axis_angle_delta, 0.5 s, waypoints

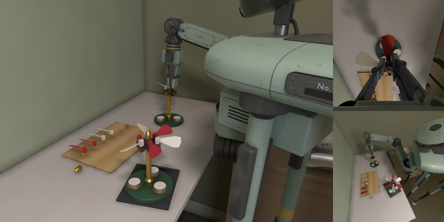R 706 -186 1037, -3 6 -100, -94 -33 1, 17. Base. Camera -108 551 1362, 70 -60 -39, -65 -76 1

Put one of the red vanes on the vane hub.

position: -0.1 1.2 2.4; rotation: 0.01 0.00 1.00 1.7
base: 0.0 0.0 0.0
